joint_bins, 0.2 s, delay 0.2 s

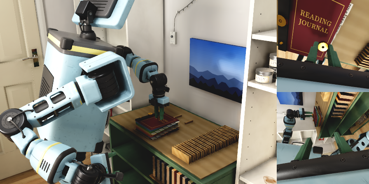R joints -59 -5 53 124 -54 86 143, 25 -339 177, 69 65 -32, -3 -42 -91, 60. L joints 98 22 -104 99 -101 74 95, 434 64 115, 0 -1 -100, 27 -96 1, 25. Torso joints 478. Base. Camera -281 -1275 817, 38 86 -34, 91 -42 -4

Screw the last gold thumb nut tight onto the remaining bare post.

128 128 128 128 128 128 128 139 125 150 126 153 118 129 194 1 128 128 128 128
